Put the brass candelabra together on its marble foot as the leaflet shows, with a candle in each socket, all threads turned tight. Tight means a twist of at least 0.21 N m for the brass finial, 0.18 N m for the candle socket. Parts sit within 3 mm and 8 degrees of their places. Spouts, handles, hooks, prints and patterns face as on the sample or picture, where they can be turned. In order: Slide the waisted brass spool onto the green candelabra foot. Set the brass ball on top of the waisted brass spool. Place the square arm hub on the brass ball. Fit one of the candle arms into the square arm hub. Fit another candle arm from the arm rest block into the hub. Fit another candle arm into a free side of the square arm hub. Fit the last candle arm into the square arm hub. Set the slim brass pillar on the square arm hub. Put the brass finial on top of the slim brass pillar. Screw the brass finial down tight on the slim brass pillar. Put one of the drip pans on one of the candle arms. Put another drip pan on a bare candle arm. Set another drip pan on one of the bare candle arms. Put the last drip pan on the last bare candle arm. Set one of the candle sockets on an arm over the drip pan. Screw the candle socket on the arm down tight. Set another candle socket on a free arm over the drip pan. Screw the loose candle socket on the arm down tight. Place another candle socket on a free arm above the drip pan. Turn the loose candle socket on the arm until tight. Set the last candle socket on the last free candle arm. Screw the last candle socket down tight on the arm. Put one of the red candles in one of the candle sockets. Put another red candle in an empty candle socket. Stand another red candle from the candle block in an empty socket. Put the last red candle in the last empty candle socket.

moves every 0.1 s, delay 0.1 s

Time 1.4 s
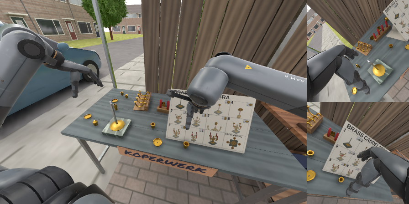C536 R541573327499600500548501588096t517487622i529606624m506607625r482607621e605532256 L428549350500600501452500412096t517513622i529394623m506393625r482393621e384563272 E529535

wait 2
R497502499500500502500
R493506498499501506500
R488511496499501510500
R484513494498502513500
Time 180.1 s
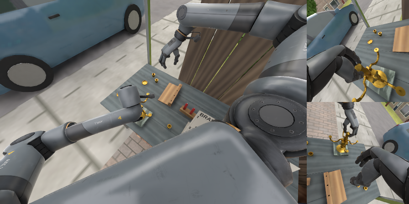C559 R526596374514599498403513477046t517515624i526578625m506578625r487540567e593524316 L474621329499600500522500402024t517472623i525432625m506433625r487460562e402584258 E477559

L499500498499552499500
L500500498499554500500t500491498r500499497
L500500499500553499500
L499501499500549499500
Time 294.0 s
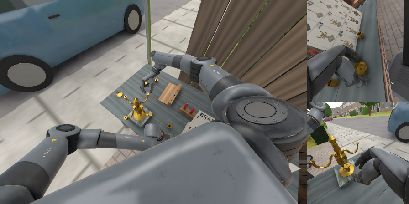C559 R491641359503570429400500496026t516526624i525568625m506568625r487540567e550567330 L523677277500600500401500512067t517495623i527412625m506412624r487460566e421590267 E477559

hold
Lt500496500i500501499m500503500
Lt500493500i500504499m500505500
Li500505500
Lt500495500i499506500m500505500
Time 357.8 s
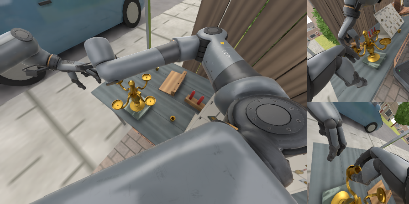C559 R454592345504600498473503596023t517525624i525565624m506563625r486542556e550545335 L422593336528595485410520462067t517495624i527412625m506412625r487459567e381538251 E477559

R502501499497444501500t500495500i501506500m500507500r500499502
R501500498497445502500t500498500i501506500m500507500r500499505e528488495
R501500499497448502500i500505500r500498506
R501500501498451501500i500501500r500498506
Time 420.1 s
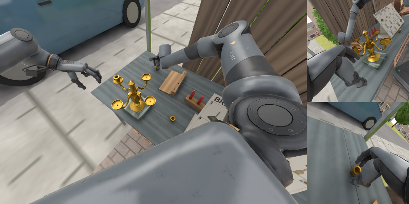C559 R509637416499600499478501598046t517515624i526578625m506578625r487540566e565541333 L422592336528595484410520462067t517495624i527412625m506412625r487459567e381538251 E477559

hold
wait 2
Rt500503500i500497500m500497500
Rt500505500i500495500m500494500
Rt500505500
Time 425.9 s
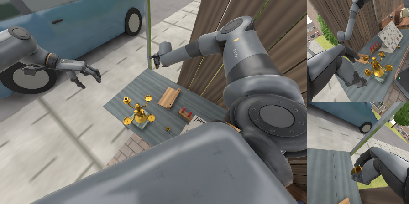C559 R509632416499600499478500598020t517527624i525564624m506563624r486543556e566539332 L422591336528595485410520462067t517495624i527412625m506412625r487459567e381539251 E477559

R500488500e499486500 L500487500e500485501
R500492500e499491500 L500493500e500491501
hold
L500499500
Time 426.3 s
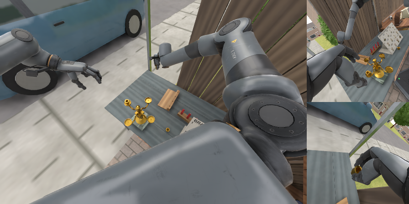C559 R509634416499600499478500598020t517527624i525564624m506563624r486543556e565539333 L422593336528595484410520462067t517495624i527412625m506412625r487459567e381539251 E477559

hold
hold
hold
E489508
E469524
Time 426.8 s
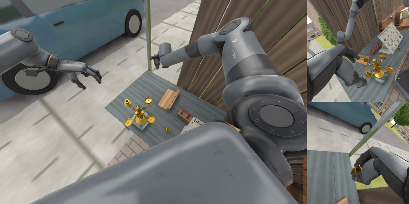C559 R508634416499600499478500598020t517527624i525564624m506563624r486543556e565539333 L422593336528595485410520462067t517495624i527412625m506412625r487459567e381538251 E477559

E451538
E450539
hold
hold
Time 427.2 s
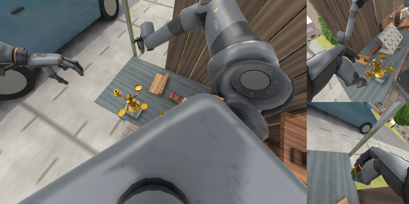C567 R475632417499600499461500592020t517527624i525564624m506563624r486543556e546537346 L405590323530595490418520446067t517495624i527412625m506412625r487459567e379536232 E467567

hold
hold
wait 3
Re502502500
Re508510500 Le499501500
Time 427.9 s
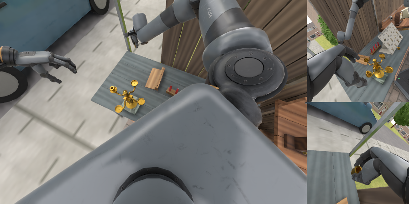C569 R469631417499600499458500591020t517527624i525564624m506563624r486543556e542536348 L402590320530595491420520443067t517495624i527412625m506412625r487459567e380536229 E465569

R500500499t501511498e511516499
Re513521498
Re511521498
Re510521497
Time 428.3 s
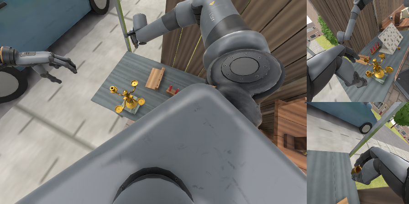C569 R469631417499600499458501591020t517527624i525564624m506563624r486543556e546543347 L402590320530595491420520443067t517495624i527412625m506412625r487459567e380536229 E465569

Re509521496
Re507522496
Re506523495
Re505523494
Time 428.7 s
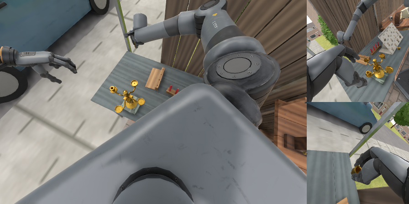C569 R469631417499600499458501591020t517527624i525564624m506563624r486543556e550552346 L402590320530595491420520443067t517495624i527412625m506412625r487459567e379536229 E465569

Re504523493
Re502521493
hold
hold
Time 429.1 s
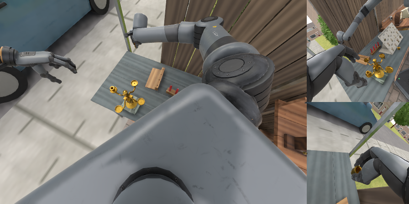C569 R469631417499600499458500591020t517527624i525564624m506563624r486543556e551561343 L402590320530595491420520443067t517495624i527412625m506412625r487459567e379536229 E465569

hold
R500490496500494500500
R500480492500488500500
R501477487500484500500
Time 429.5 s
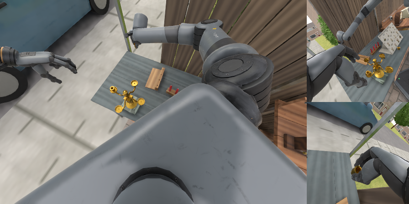C569 R469630416499600499455500589020t517527624i525564624m506563624r486543556e553561343 L402590320530595491420520443067t517495624i527412625m506412625r487459567e380536229 E465569

R500481481500482500500
R500484478500481501500
R500488476499481501500
R500491475499481500500
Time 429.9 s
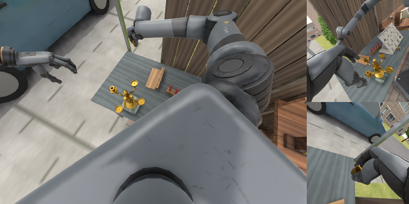C569 R469622409499600500434499575020t517527624i525564624m506563624r486543556e560555343 L402590320530595491420520443067t517495624i527412625m506412625r487459567e379536229 E465569

R500493474499481500500
R500495473499481500500
R500496472499481500500
R500497472499481500500
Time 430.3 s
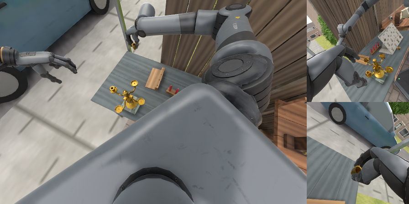C569 R469619398499600499415500553020t517527624i525564624m506563624r486543556e566551342 L402590320530595491420520443067t517495624i527412625m506412625r487459567e380536229 E465569

R499499472499481500500
R499501472499481500500
R500502472499481500500
R501503472499481500500
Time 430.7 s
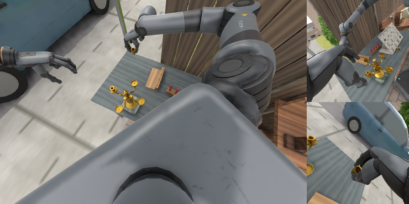C569 R468618386499600498404500527020t517527624i525564624m506563624r486543556e569548341 L402590320530595491420520443067t517495624i527412625m506412625r487459567e379536229 E465569

R500504471499481500500
R499505472500481500500
R499507472500481500500
R500510473499481500500
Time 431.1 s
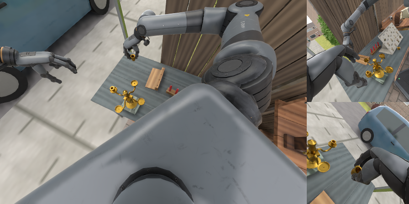C569 R468620374499600498400499499020t517527624i525564624m506563624r486543556e570548340 L402590320530595491420520443067t517495624i527412625m506412625r487459567e379536229 E465569

R500512473499481500500
R499513474499481500500
R499515474499481500500
R500519475499481500500e491509502
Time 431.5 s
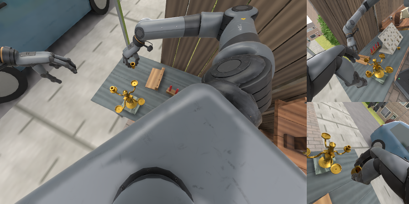C569 R468625362500600497404499471020t517527624i525564624m506563624r486543556e569552340 L402590320530595491420520443067t517495624i527412625m506412625r487459567e379536229 E465569

R500524476499481500500
R500529480500481499500
R500534483500483499500
R500530490500487500500
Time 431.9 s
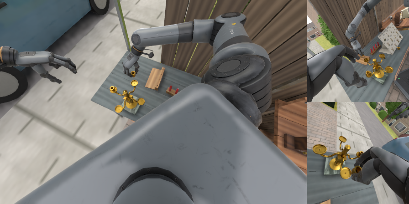C569 R468634352501600496417499445020t517527624i525564624m506563624r486543556e564557341 L402590320530595491420520443067t517495624i527412625m506412625r487459567e379536229 E465569

R500523496500492500500
R500512499500496500500
R501504499
hold
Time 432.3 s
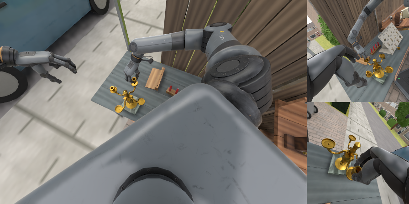C569 R468645349502600496425498434020t517527624i525564624m506563624r486543556e560563340 L402590320530595491420520443067t517495624i527412625m506412625r487459567e380536229 E465569

hold
R497505499
R494509499
R495507499
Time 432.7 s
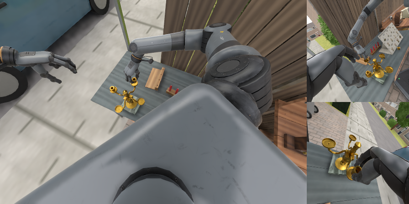C569 R468645349501600496425498434020t517527624i525564624m506563624r486543556e559564341 L401590320530595491420520443067t517495624i527412625m506412625r487459567e379536229 E465569

R498502500501500500500
Rt500512497i500497500
hold
hold
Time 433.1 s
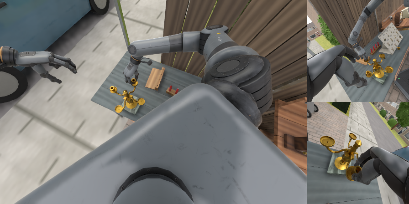C569 R466647349502600497425499434020t517527624i525564624m506563624r486543556e558565340 L402590320530595491420520443067t517495624i527412625m506412625r487459567e380536229 E465569

hold
R500502500
R500504500
R500505500
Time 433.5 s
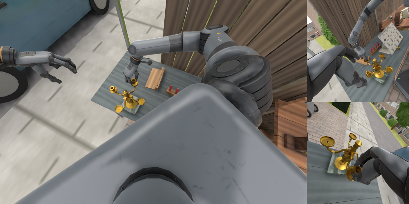C569 R466648349501600497425499434020t517527624i525564625m506563624r486543556e558565340 L402590320530595491420520443067t517495624i527412625m506412625r487459567e380536229 E465569

R501504500
hold
hold
hold
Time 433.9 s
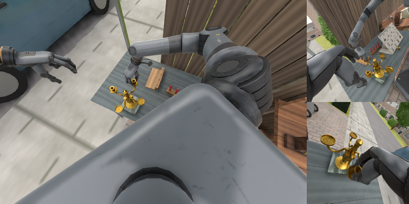C569 R467649349501600497425499434020t517527624i525564625m506563624r486543556e557566340 L402590320530595491420520443067t517495624i527412625m506412625r487459567e379536229 E465569

R500500500500516499500
R500500500500532498500e521490498
R500500500500539499500
R500500500500540499500e524501491
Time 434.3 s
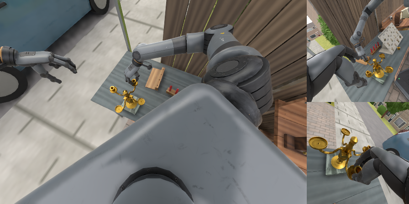C569 R467649349503600496409501459020t516527624i525564625m506563624r486543556e562564340 L402590320530595491420520443067t517495624i527412625m506412625r487459567e380536229 E465569

R500500499500540499500e526523479
R499500500500540499500e524536472
R499500500501542499500 L500500500
R499500500501548498500
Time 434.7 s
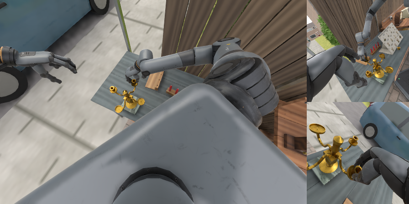C569 R466649349502600494401503517020t516527624i525564625m506563624r486543556e572571332 L402590320530595491420520443067t517495624i527412625m506412625r487459567e379536229 E465569

R499500500501553498500
R500500501501556498500
R500500501501554498500
R500500501501548498500
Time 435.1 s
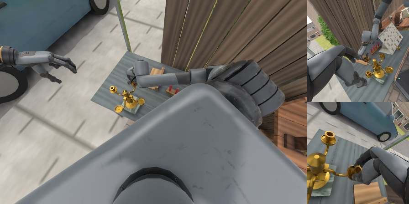C569 R466649350500600493441506581020t516527624i525563625m506563624r486543556e571590318 L401590320530595491420520443067t517495624i527412625m506412625r487459567e379536229 E465569

R500500500501536498500e473521485
R500500500501519498500
hold
hold
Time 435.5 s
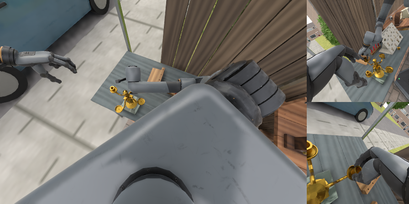C569 R466649350499600494480506598020t516527624i525563625m506563624r486543556e562600311 L402590320530595491420520443067t517495624i527412625m506412625r487459567e380536229 E465569

hold
hold
R500500500500498500500t501507498i500498499m500495498
R500500500500494500500t500501500i500499500m500499500
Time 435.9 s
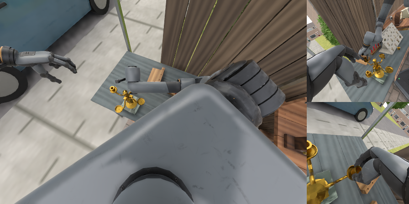C569 R466649350500600494480506598020t516527624i525564625m506563624r486543556e561600311 L402590320530595491420520443067t517495624i527412625m506412625r487459567e379536229 E465569

R501500499500484500500t500499500i500501500m500501500
R502500499500473500500t500499500i500502500m500502500
R502500498500461501500t500498500i500502500m500502500
R502500498500452502500t500497500i500502500m500503500
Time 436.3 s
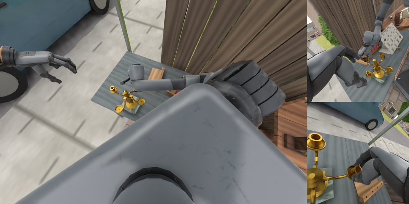C569 R467649350501600494452506587024t516525624i525566625m506565624r486543556e566596313 L402590320530595491420520443067t517495624i527412625m506412625r487459567e380536229 E465569

R502500499499447502500t500495500i501506500m500507500r500499503e521455533
R501500499499447502500t500497500i501506500r500498506
R501499501499453502500m500505500r500497507
R501499502499458502500t501500500i500501500m500501500r500499506
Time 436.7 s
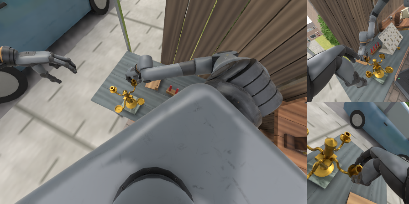C569 R467650349503600496405504530034t516521624i526572625m506572625r487541561e574580326 L401590320530595491420520443067t517495624i527412625m506412625r487459567e379536229 E465569

R501499502499461501500r500499504
R501499502499461501500m500499500
R500499502499460501500i500499500r500500502
R499499501499455501500
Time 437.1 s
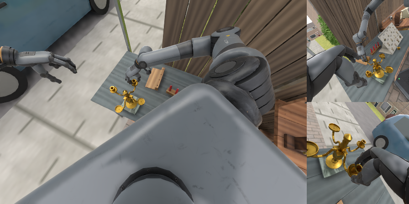C569 R468650350503600497404502472035t517521624i526572625m506572625r487540566e568565337 L402590320530595491420520443067t517495624i527412625m506412625r487459567e379536229 E465569

R499499499498451501500
R498498499498448501500
R498499500498446501500
R499499500499446501500
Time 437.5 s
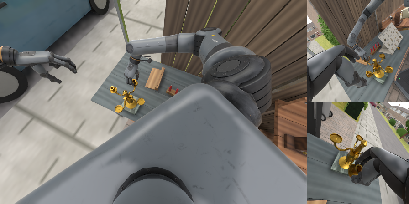C569 R467650350501600498446499416034t517521624i526572625m506572625r487540567e553567340 L402590320530595491420520443067t517495624i527412625m506412625r487459567e379536229 E465569

R499499499499446500500
R499499499499446500500e450497498
R499499500500446500500
R499498501500447500500
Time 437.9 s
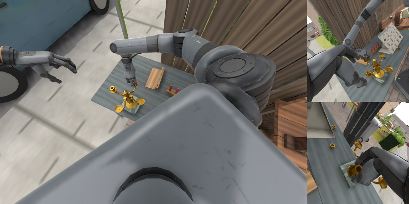C569 R467650350500600497522497403034t517521624i526572625m506572625r487540567e533568341 L402590320530595491420520443067t517495624i527412625m506412625r487459567e380536229 E465569

R499498500500448500500
R500499499500454500500
R500499499500463500500e488494499
R500499499500479500500
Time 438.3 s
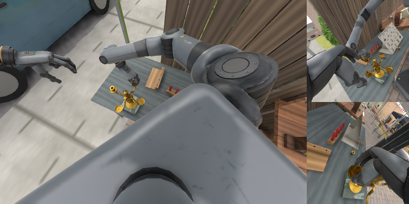C569 R467649350500600497580498440034t517521624i526572625m506572625r487540567e521567339 L402590320530595491420520443067t517495624i527412625m506412625r487459567e380536229 E465569

hold
R500500500500499499500
hold
R500500500
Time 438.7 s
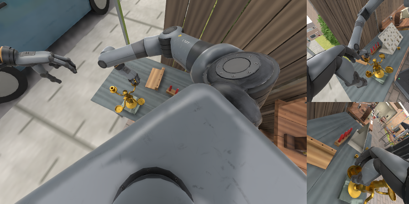C569 R467649350501600497587498451034t517521624i526572625m506572625r487540567e519566339 L402590320530595491420520443067t517495624i527412625m506412625r487459567e379536229 E465569

Rt500504500i500496500m500497500
Rt500506500i499494500m500495500
Rt500506500i499494500m500495500
Rt500505500i499494500m500495500
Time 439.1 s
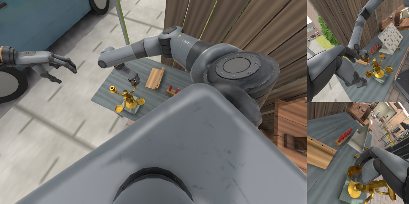C569 R467649350501600497587498451026t517525624i525567625m506568625r487540567e519566339 L402590320530595491420520443067t517495624i527412625m506412625r487459567e380536229 E465569

Rt500505500i499494500m500495500
Rt500501500i500498500m500499500
Rt500505499i500497499m500499499r500500499
Rt501510497i500496498m500497498r500500497
R500500500500503500500t501512497i500494498m500495498
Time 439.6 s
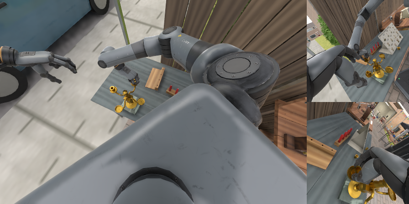C569 R467649350501600497587498451022t517527624i525564625m506566625r487540567e519566339 L402590320530595491420520443067t517495624i527412625m506412625r487459567e379536229 E465569

R500500500500517500500r500500497
R501501500500533500500t501511497i499493498m500494498r500500497
R501501499500544499500r500500497
R501501499499551499500r500500497e523504504
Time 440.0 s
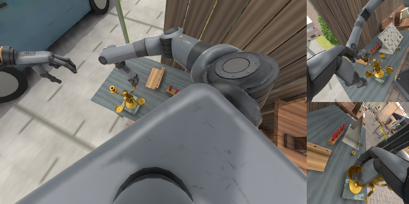C569 R467650350501600497572498431020t516528624i525564625m506566624r487540563e521567339 L402590320530595491420520443067t517495624i527412625m506412625r487459567e380536229 E465569

R501502499499553499500
R501502499500554499500r500500497
R501501499500554499500e549503503
R501501499500554499500
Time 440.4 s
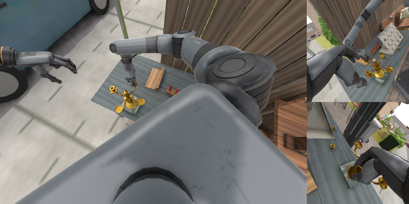C569 R467650350501600496503496400020t516528624i525563625m506565624r487540560e534569340 L402590320530595491420520443067t517495624i527412625m506412625r487459567e380536229 E465569

R501501499501554498500t502512497m500495499r500501499e553495498
R502501500501553498500
R502501500501550499500
R502501501501548499500r500501499
